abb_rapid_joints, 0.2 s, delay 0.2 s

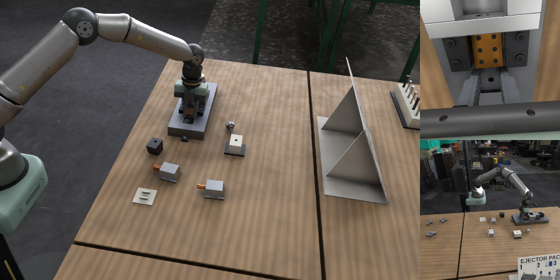R joints 38 51 -18 70 11 64 -56, 451 -481 905, -9 0 -100, 2 -100 -1, 24. Torso joints 508. Base. Camera -638 -711 1713, 76 10 -64, 18 -98 5
MoveAbsJ [38.5,51.2,-17.6,69.8,11.1,64.3,-56.4], vmax, fine, tool0;
g_MoveTo 24.2;
Set_torso [508.1];
Set_base [0.0,0.0,0.0];

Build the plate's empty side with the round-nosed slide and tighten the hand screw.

MoveAbsJ [38.4,51.5,-17.6,69.3,11.1,64.5,-56.1], vmax, fine, tool0;
Set_base [-0.2,0.0,0.0];
